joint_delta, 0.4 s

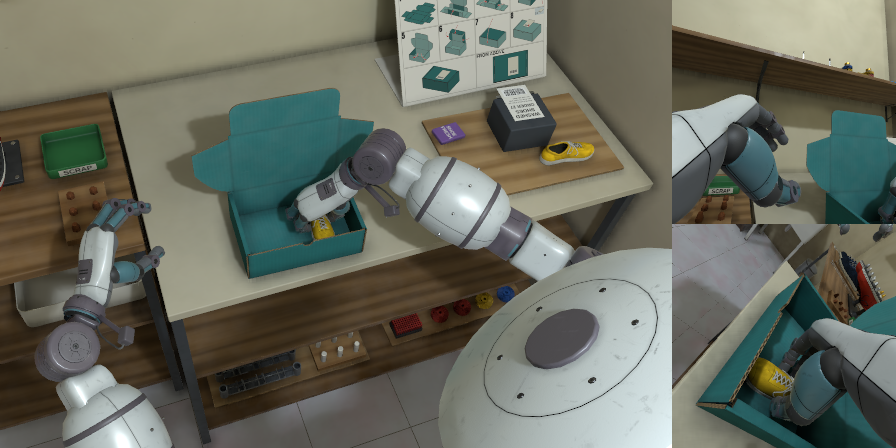R joints 73 29 -51 87 64 -68 -52, 801 -62 830, 30 -12 -95, 7 99 -11, 36, tips 22 29 153, 30 88 155, 5 83 155. L joints 34 13 19 106 81 -51 -22, 753 288 995, 55 -72 -42, -70 -11 -71, 61, tips 21 -18 153, 30 -99 155, 6 -99 155. Torso joints 465. Base. Camera -12 283 1995, 54 -26 -80, -35 -94 7

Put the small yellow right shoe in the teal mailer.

R506497500504499493507525t500487500i500513500m500515500 L500500500500500500500501t500500500i500500500m500500500 B500500500
